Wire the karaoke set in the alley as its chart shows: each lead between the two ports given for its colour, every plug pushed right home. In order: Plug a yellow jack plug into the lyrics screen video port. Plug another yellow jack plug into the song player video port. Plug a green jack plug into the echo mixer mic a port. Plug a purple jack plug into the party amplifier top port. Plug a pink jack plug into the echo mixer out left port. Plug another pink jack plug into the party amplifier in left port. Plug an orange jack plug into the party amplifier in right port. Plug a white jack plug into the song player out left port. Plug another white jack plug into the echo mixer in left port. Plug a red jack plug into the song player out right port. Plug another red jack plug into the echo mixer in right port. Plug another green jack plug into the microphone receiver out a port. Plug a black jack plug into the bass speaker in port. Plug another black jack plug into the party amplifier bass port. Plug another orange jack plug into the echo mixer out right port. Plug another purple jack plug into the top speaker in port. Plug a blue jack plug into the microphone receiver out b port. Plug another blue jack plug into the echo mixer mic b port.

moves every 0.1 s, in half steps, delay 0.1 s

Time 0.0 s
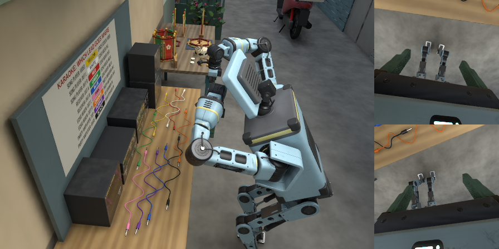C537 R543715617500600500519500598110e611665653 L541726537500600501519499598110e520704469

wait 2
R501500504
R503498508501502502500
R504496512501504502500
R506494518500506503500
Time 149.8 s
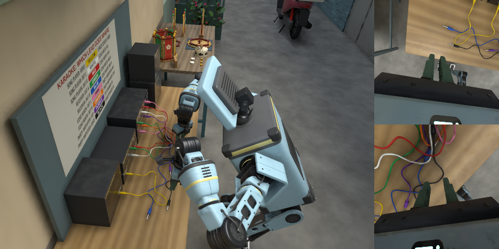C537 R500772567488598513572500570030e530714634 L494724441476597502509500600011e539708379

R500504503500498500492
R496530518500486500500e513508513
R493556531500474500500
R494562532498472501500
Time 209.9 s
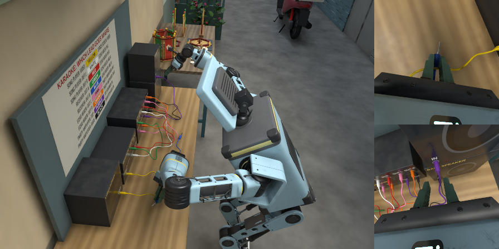C537 R477726679439578510515499599030e579718660 L480783469463579451420500560012e500711423

R582504459498520497500 L577492486500498500500
R573516454495524494500 L576492500499506498500e499496511
R564532448495530491500 L572494515499512498500e493474533
R556544444494532489500e534512499 L568496529500514500500e485474552
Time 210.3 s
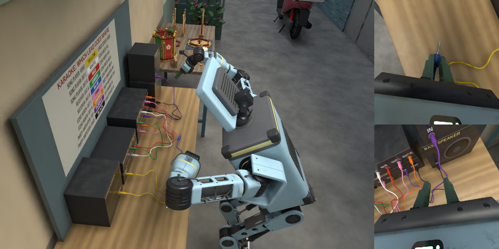C537 R494729669444581520534500594030e593721660 L497781469461579453422500563012e500709425

R553550441494534489500 L557494544500518500500e486476567
R550550441494534489500 L542490561499522498500e488468583
R550548441494534489500 L523482578499526498500e494464590
R548548445493532491500 L510480591500530500500e498476585
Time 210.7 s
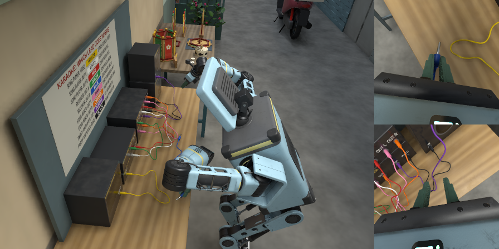C537 R506740656457585530557500582030e598723660 L506779482454579459434500575012e498702442

R529528465495518494500 L497478598500532500500e502484577
R509510488 L489476597500532500500e504484560
R500502497499500498500 L477472594502530499500e507484545
L465468593502530499500e510480535
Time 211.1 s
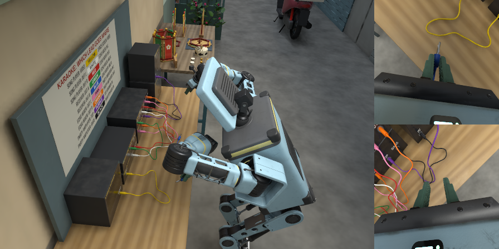C537 R510743652462587532564500577030e598723660 L504773503446579471453501588012e499699457

L454466588501528502500
L449466585501528502500
R498500501 L445464583500528500500
L445464583500528500500
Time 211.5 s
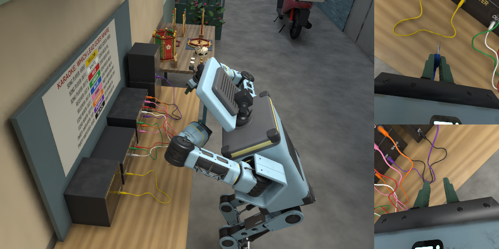C537 R509743652462587532564500577030e598723660 L493765522441579483473501596012e500696463

L444468584501528502500
L442474582503528500500
L438486581503524500500
L434500579501520502500
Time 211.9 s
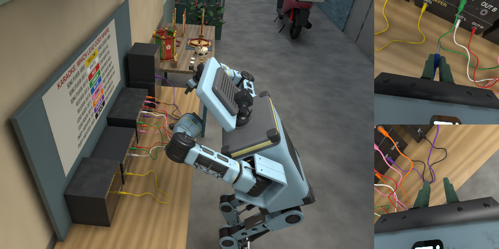C537 R509743652462587532564500577030e598723660 L480760541439579496493500600012e501697469

L430508577501518502500
L428514573501516502500
L430518567501514502500
L433520557501512502500
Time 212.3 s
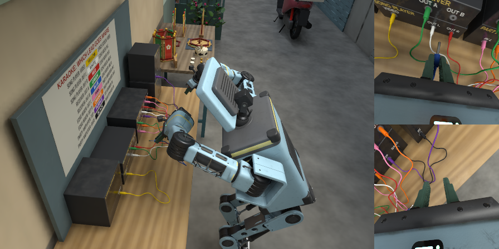C537 R509743652462587532564500577030e598723660 L465762557439579503505500600012e501704479

L439522535501508502500e499546528
L448522515
L470516503
L490504500
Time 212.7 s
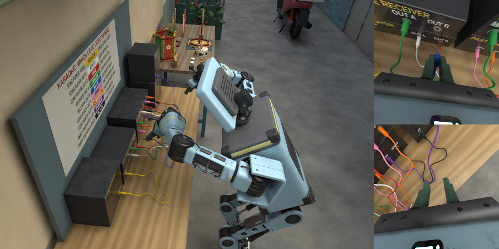C537 R509743652462587532564500577030e598724660 L454766562439579506508500600012e502712483

L499502498
hold
hold
L500500500
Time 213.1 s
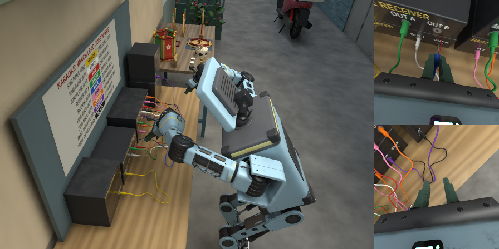C537 R509743652462587532564500577030e598723660 L454766562438579506508500600012e501712483

L492500496
L477504487500500503500
L469506486
R500500500 L471502492
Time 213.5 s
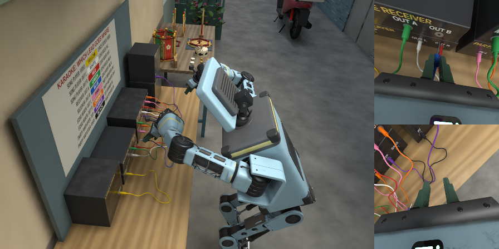C537 R509743652462587532564500577030e598724660 L450767560437578505508500600012e501713481

L476500501
L480500503
L484500502
hold
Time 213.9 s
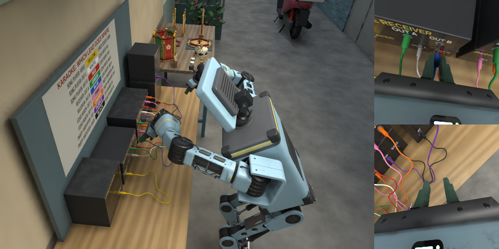C537 R510743652462587532564500577030e598724660 L446767560437578505508500600012e501714483

hold
hold
L502500499500498500500
hold
L500500500e497520500
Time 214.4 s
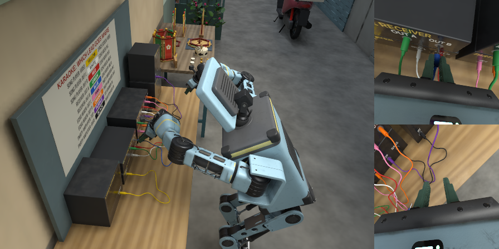C537 R509743652462587532564500577030e598724660 L445767560437578505508500600012e501714483

Le496528498
L493500501e498522501
L483500501e501518504
L476500501e503512508
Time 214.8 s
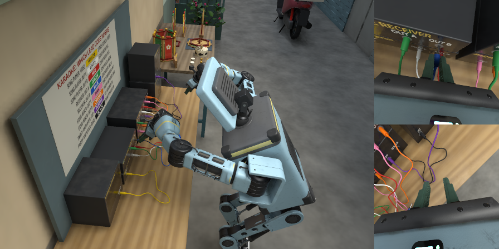C537 R510743652462587532564500577030e598723660 L445767560437578505508500600012e501719483

L473500501e503510510
L471500502500500503500
L466500501
L471500502
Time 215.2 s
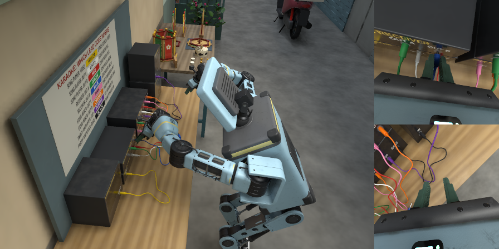C537 R510743652462587532564500577030e598723660 L441767560438578505508500600012e501721485

L480500500
hold
hold
hold
L490498500
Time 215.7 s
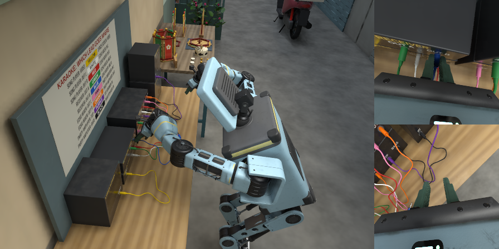C537 R510743652462587532564500577030e598723660 L440767560438579505508500600012e502721486

L499498498501500504514
L500498500
L500498500
hold
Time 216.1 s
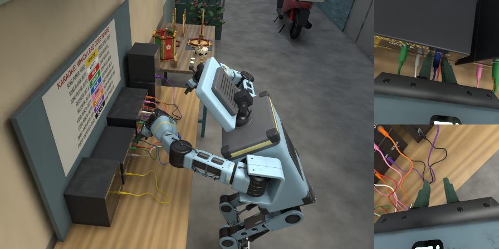C537 R509743652462587532564500577030e598723660 L440767560437578505508500600026e501721485

R499504493 L503496500
R493522462501504502500 L518478497
R488538429502510503500 L535458490502500499485
R486546413505512504500 L541454468499500496500
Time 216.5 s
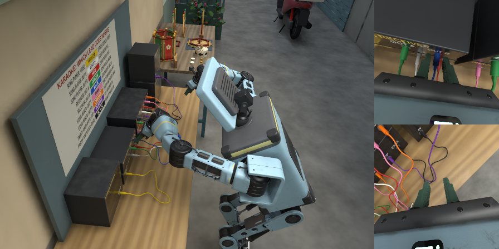C537 R509747646462586533566500576030e594723660 L443763560437577505508500600026e500718482

R484548411505510504500 L538462445498500494500
R484548411504510505500 L537468426498500491500
R484548411504512505500 L534470413500500490500
R484548411504512505500e395494485 L535472407499500488500
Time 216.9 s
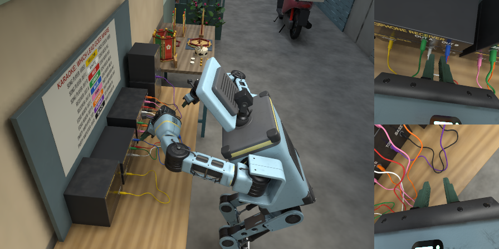C537 R506757626462583540572500570030e577722659 L451755547440580505508500600011e496714465

R486548413502510503500 L535474407499500488500
R486546413504510502500 L536474406499500488500
R486548413505512504500e376512447 L536474406499500488500e507486411
R484548411504512505500e380498436 L536476406499500488500e510484411
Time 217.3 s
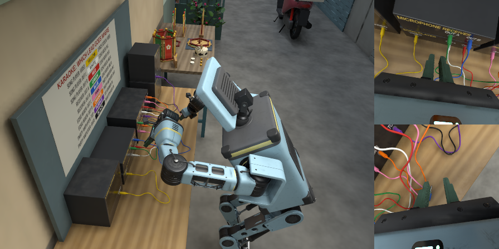C537 R503766609463581545577499564030e557722654 L458749529446584505509500600011e495712449

R486544417502510503500e392484429 L536478406499500488500e514490413
R492526451501506502500e436484453 L536478406499500488500e517494414
R498506484 L536474406499498488500e525490415
L537474408499500488500
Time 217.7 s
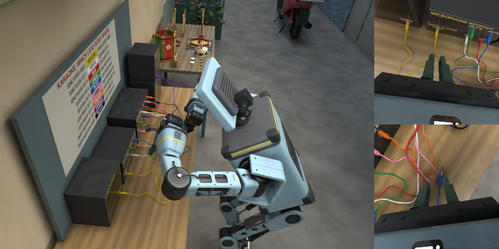C537 R500775593464579550581500558030e536720640 L467743506453588505509499600011e500708425

R501500502 L537476408497500487500
L536474406499500488500
L536474406499500488500
L536474406499500488500
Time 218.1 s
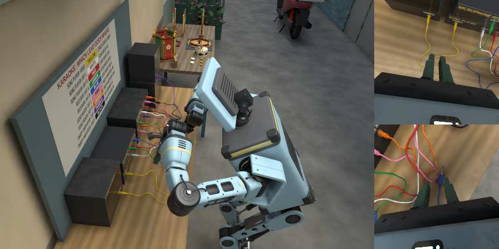C537 R500775593464579550581500558030e536720641 L475737486460591504509499600011e509708407

L536474406497500490500e553496428
L536474406497500490500e557498430
L536474409499500488500e558502438
L536476409499500488500e560506441
